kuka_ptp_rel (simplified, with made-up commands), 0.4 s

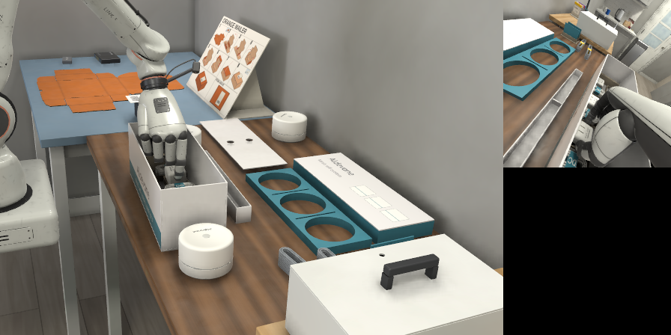R joints -26 12 124 -51 71 122, 481 85 58, 9 13 -99, -7 -99 -13, 24, tips 21 35 176, 22 97 178, 9 64 89, -14 61 79, -31 59 72. Torso joints 473. Base. Camera 119 -1203 655, 37 84 -41, 92 -38 5

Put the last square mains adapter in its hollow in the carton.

PTP_REL {A1 -0.22, A2 3.01, A3 -3.04, A4 -0.63, A5 3.58, A6 -3.29}
GRIP(10.1)
SET_thumb({thumb_x -0.8, thumb_y -12.7, thumb_z 2.5})
SET_index({index_x -1.7, index_y 12.5, index_z 2.5})
